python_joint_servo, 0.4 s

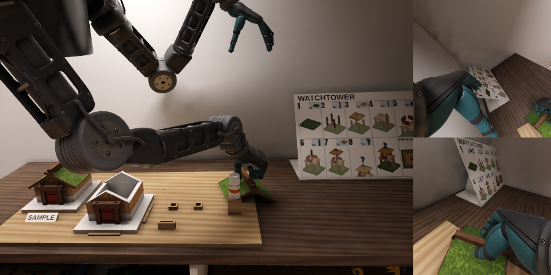R joints 23 -2 -56 70 11 -46 53, 468 175 65, -16 40 -90, 97 22 -8, 20, tips 15 23 124, 15 71 125, 6 43 74, -10 40 66. L joints 25 31 3 128 33 -111 18, 487 315 432, 0 0 -100, -100 0 0, 96, tips 15 12 123, 21 -106 124, 4 -106 125, -13 -107 122. Torso joints 726. Base. Camera 405 -710 456, -6 96 -29, 100 5 -4
right.servo_j([0.405, -0.034, -0.984, 1.229, 0.191, -0.805, 0.918])
right.gripper.move(0.020)
right.move_thumb(0.015, 0.023, 0.124)
right.move_index(0.015, 0.071, 0.125)
right.move_middle(0.006, 0.043, 0.074)
right.move_ring(-0.010, 0.040, 0.066)
left.servo_j([0.428, 0.538, 0.045, 2.227, 0.578, -1.937, 0.307])
left.gripper.move(0.096)
left.move_thumb(0.015, 0.012, 0.123)
left.move_index(0.021, -0.106, 0.124)
left.move_middle(0.004, -0.106, 0.125)
left.move_ring(-0.013, -0.107, 0.122)
torso.move(0.726)
base.move(0.000, 0.000, 0.000)

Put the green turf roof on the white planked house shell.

right.gripper.move(0.011)
right.move_thumb(0.015, 0.030, 0.124)
right.move_index(0.015, 0.066, 0.125)
right.move_middle(0.006, 0.044, 0.074)
right.move_ring(-0.010, 0.040, 0.067)
